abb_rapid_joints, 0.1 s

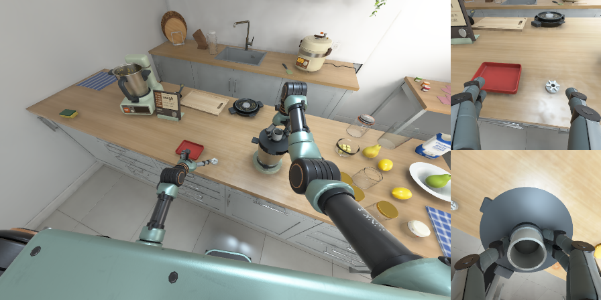R joints 55 -8 52 -4 -107 75, 660 -164 227, 0 0 -100, 34 -94 0, 48, tips 0 -33 145, 12 32 147, -12 32 146. L joints -9 2 105 9 -42 77, 563 230 107, 81 -8 -57, -15 -99 -7, 126, tips 0 75 145, 12 -74 147, -12 -74 147. Torso joints 929. Base. Head 8 52. Camera 129 11 763, 61 9 -79, 14 -99 0
T_ROB_R: MoveAbsJ [55.0,-7.7,51.6,-4.4,-106.6,75.2], vmax, fine, tool0;
T_ROB_R: g_MoveTo 47.8;
T_ROB_R: Set_thumb [0.0,-32.8,144.9];
T_ROB_R: Set_index [11.5,32.4,146.6];
T_ROB_R: Set_middle [-11.5,31.8,146.4];
T_ROB_L: MoveAbsJ [-8.6,2.5,105.0,9.0,-41.5,77.1], vmax, fine, tool0;
T_ROB_L: g_MoveTo 126.1;
T_ROB_L: Set_thumb [0.0,75.1,145.4];
T_ROB_L: Set_index [11.5,-74.1,146.5];
T_ROB_L: Set_middle [-11.5,-74.1,146.5];
Set_torso [929.0];
Set_base [0.0,0.0,0.0];
Set_head [8.0,52.0];

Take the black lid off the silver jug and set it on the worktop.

T_ROB_R: MoveAbsJ [54.0,-5.9,54.0,-3.4,-107.8,73.9], vmax, fine, tool0;
T_ROB_R: g_MoveTo 32.8;
T_ROB_R: Set_thumb [0.0,6.2,127.4];
T_ROB_R: Set_index [11.5,0.3,135.6];
T_ROB_R: Set_middle [-11.5,0.9,135.6];
T_ROB_L: MoveAbsJ [-8.7,2.4,105.2,8.8,-41.6,77.0], vmax, fine, tool0;
Set_base [0.0,0.1,0.0];
